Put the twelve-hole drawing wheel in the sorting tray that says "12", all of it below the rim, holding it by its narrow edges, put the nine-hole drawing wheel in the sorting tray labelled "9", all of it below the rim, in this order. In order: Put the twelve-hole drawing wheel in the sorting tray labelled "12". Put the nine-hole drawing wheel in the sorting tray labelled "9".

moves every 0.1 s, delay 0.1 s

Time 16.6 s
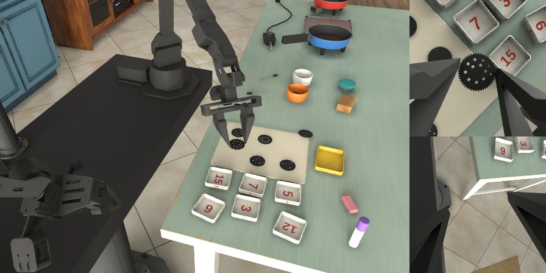C540 R452627337542584536591465477066 L520641401515584448408492461041

L533490429498503500500
L534493428
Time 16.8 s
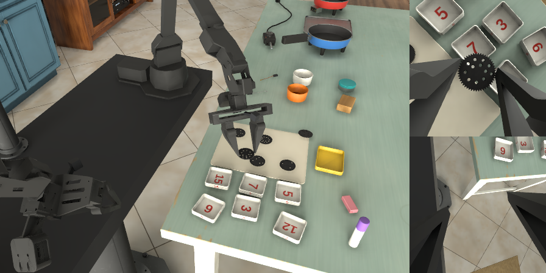C540 R452627337542584536591465477066 L525640391514584448408492462041

L534496428498503500500
L533499428
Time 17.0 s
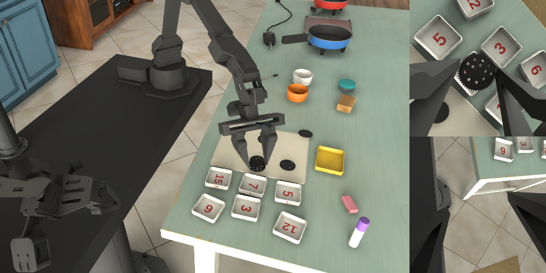C540 R452627337542584536591465477066 L530640380513584447407492463041

L532502429498503500500
L529507434
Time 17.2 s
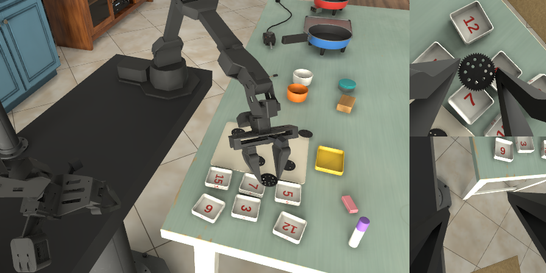C540 R452627337542584536591465477066 L535641370512584447407491465041

L525512443498503499500
L519513458
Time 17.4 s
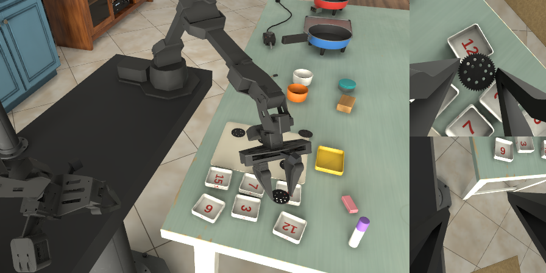C540 R452627337542584536591465477066 L540643360511584446407491466041

L512511473
L507503484
